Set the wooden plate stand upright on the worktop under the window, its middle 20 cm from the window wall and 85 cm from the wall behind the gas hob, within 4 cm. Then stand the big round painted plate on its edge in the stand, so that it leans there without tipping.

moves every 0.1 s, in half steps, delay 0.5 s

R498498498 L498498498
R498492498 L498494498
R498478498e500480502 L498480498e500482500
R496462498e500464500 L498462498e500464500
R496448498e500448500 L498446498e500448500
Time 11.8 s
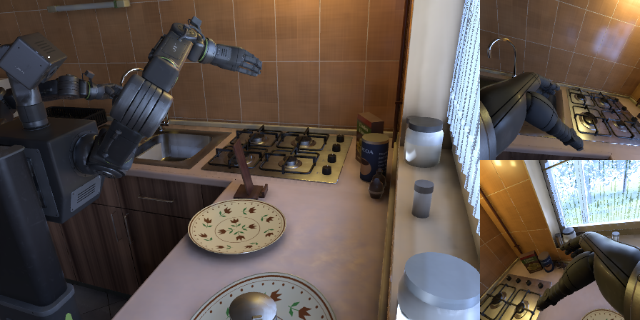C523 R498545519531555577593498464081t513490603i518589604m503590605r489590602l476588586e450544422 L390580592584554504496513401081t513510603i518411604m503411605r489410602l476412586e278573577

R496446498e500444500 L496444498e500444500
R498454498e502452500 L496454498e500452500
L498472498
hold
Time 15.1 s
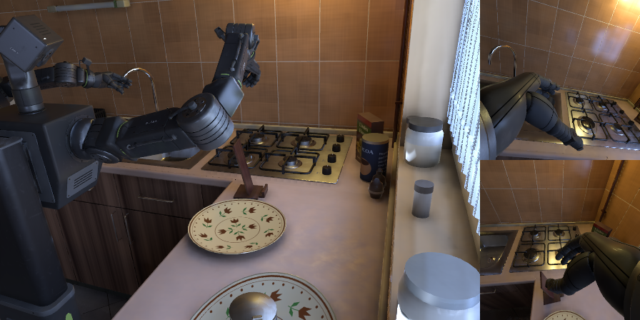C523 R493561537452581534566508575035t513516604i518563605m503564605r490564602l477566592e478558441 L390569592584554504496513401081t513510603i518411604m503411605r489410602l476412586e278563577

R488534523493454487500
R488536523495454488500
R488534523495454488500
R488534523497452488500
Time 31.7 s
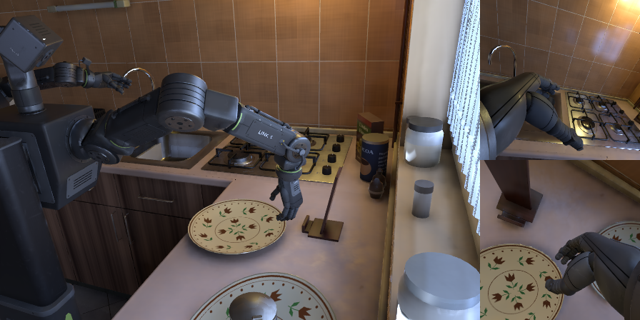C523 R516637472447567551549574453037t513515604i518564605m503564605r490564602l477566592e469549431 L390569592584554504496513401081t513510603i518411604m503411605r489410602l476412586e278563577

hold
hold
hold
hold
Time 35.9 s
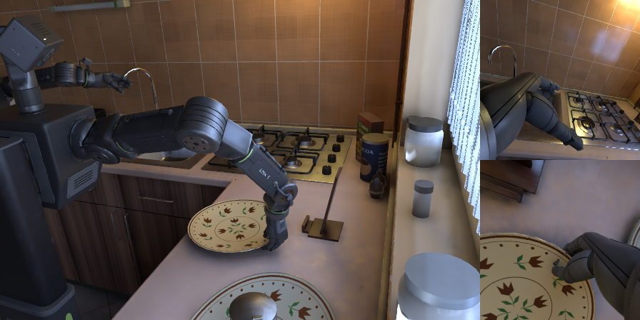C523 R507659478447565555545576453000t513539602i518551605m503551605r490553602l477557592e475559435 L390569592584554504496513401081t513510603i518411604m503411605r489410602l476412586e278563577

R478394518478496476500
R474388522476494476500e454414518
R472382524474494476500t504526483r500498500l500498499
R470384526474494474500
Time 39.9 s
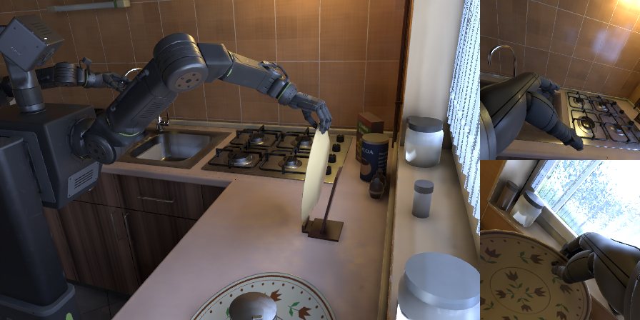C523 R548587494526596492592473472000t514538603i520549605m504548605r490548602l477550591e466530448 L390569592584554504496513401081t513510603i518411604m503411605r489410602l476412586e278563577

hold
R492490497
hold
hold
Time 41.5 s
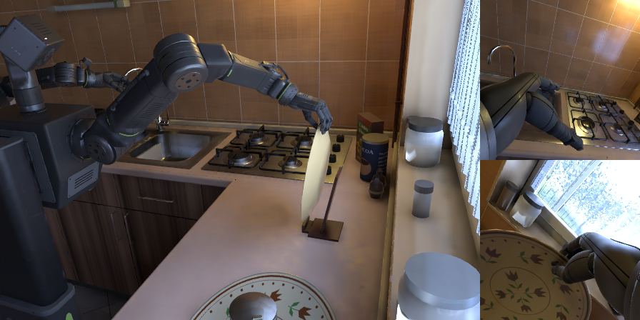C523 R548588494526596492592472471000t514538603i520549605m504548605r490547601l477550591e466530448 L390569592584554504496513401081t513510603i518411604m503411605r489410602l476412586e278563577

R496516498500502498500
R494522498
R494524498
R494522500
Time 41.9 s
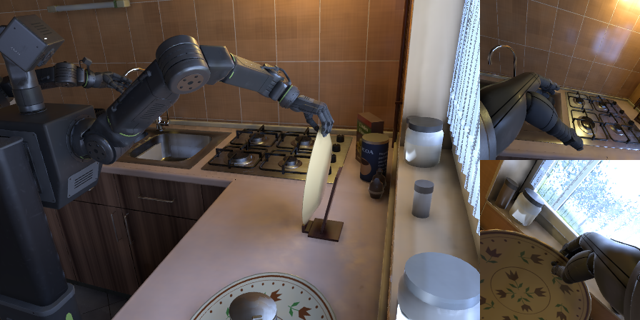C523 R549590493526596491592473470000t514538603i520549605m504548605r490547601l477550591e467531449 L390569592584554504496513401081t513510603i518411604m503411605r489410602l476412586e278563577

R494516500t503530480i496482491m500494497r501495498
R496510498
R502502494502500502500
R511498491504500506500e508508505
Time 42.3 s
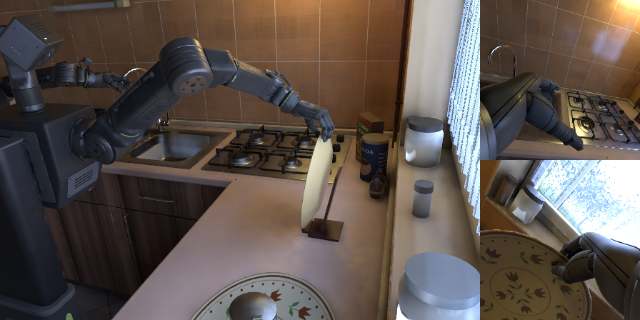C523 R549594493526596491591472470000t514538603i520549605m504548605r490547601l477550591e469533449 L390569592584554504496513401081t513510603i518411604m503411605r489410602l476412586e278563577

R523500488505500512500e512516503
R531502484507500515500e516522503
R533504485507500515500e518526501
R529506484507500513500e518526501
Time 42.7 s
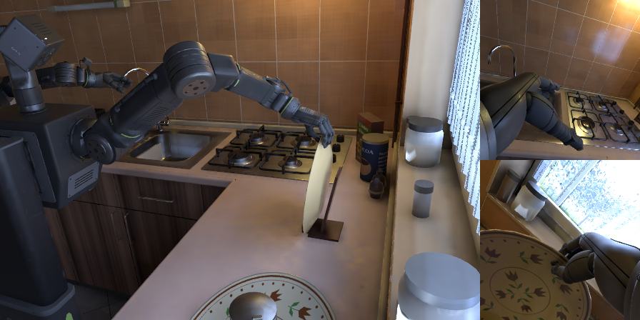C523 R550597493526596491591472470000t514537603i521548605m504548605r490547601l477550591e470534449 L390569592584554504496513401081t513510603i518411604m503411605r489410602l476412586e278563577

R517504489i495481490
hold
hold
R496498500i498481491
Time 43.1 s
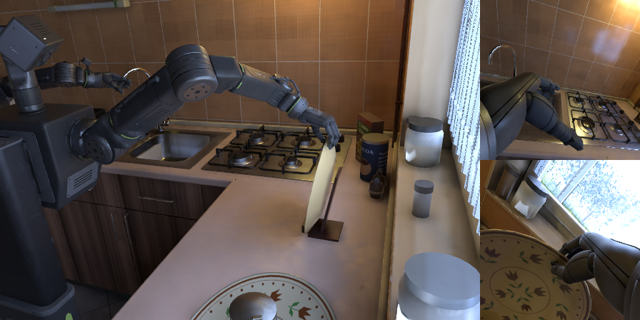C523 R554598491519598494593480469000t514538603i521548605m504548605r490547601l477550591e472537449 L390569592584554504496513401081t513510603i518411604m503411605r489410602l476412586e278563577

hold
hold
R496500498500500502500t501516492i500490496m500497499r500498499
R496498500t501500500i501500500m500499500r500499500
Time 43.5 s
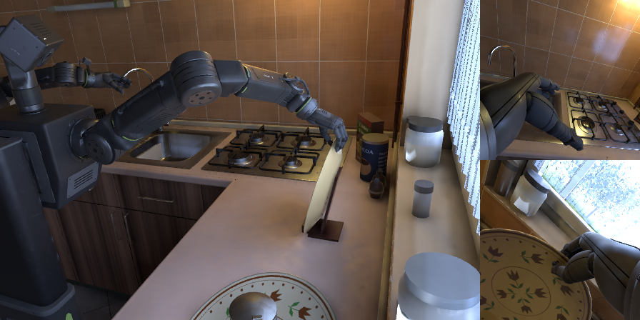C523 R557599490516599496593484468000t514538603i518549605m504548604r490546601l477550591e473539449 L390569592584554504496513401081t513510603i518411604m503411605r489410602l476412586e278563577

R496496500t500499500i501501500m500501500r500501500l500501500
Rt500499500i500501500m500502500r500502500l500502500
R496494500t500499500i500502500m500502500r500503500l500503500
R496490500t500498500i500502500m500503500r500503500l500504500
R494476500t499488501i500508500m500509500r500508500l500509501
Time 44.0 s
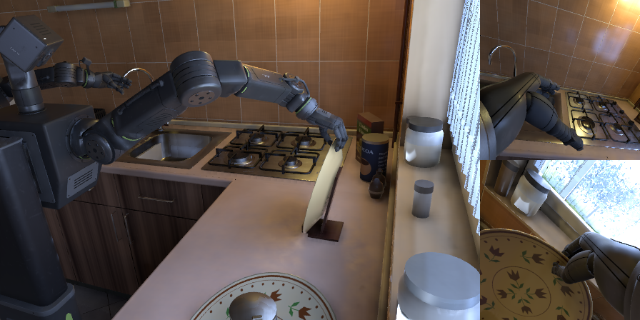C523 R557599490515599496594484469000t514538603i517550605m504549605r490547601l477550591e473539449 L390569592584554504496513401081t513510603i518411604m503411605r489410602l476412586e278563577

R490458499t499482501i500515499m500512499r500515500l499513501
R484438501t499479501i500517500m500516500r500521499l500514501
R476422504i500509500m500510500r500514500l501508500
R461414511i500502500m500504501r500504500l501504499
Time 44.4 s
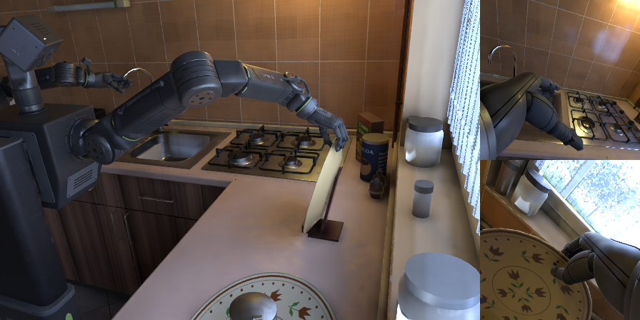C523 R557599490515599496594485468004t514536603i518553605m503551605r490550601l477553591e473539449 L390569592584554504496513401081t513510603i518411604m503411605r489410602l476412586e278563577

R446412518t500496500i500498500e464454497
R432424523l500501500e460452497
R426438524e460454499
R428456524
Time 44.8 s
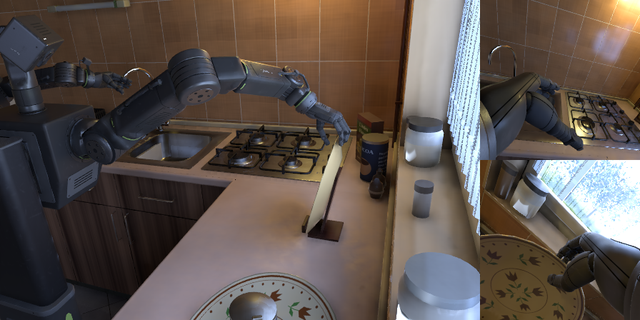C523 R556592491515599496594485468038t513517605i518568605m503566605r490568601l476568592e471536449 L390569592584554504496513401081t513510603i518411604m503411605r489410602l476412586e278563577

R436470521
R457482515
hold
hold
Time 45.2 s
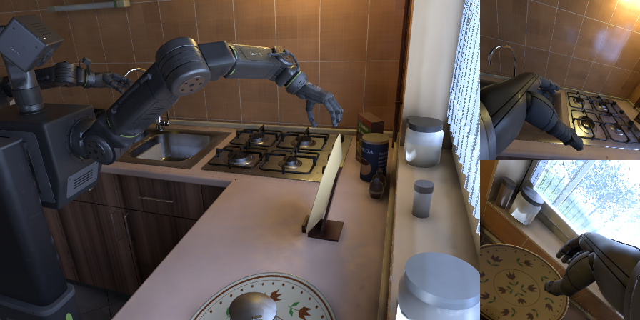C523 R548579494515599496594484468044t513511605i518568605m503568606r490569602l477570592e465529448 L390569592584554504496513401081t513510603i518411604m503411605r489410602l476412586e278563577

hold
hold
R496498498
hold
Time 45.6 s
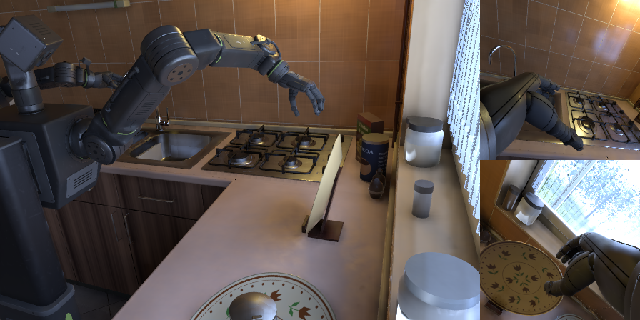C523 R538574497515599496594484468044t513511605i518567605m503567606r490569602l477570592e461525447 L389569592584554504496513401081t513510603i518411604m503411605r489410602l476412586e278563577

hold
hold
hold
hold
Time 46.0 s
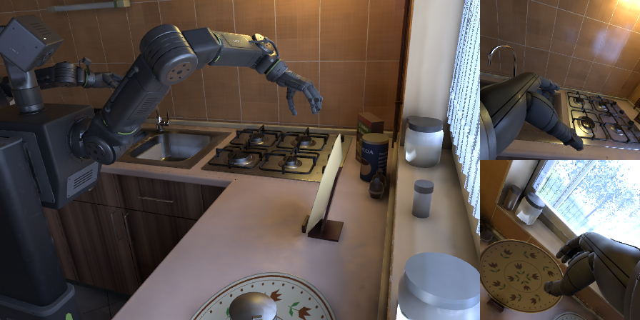C523 R538574497515599496594485468044t513511605i518567605m503567606r490569602l477570592e461525447 L390569592584554504496513401081t513510603i518411604m503411605r489410602l476412586e278563577

hold
hold
hold
hold
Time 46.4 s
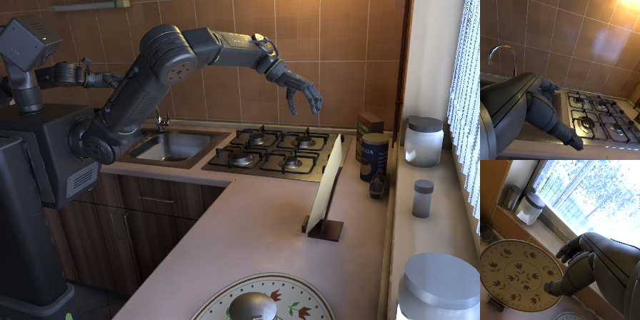C523 R538574497515599496594485468044t513511605i518567605m503567606r490569602l477570592e461525447 L390569592584554504496513401081t513510603i518411604m503411605r489410602l476412586e278563577

done
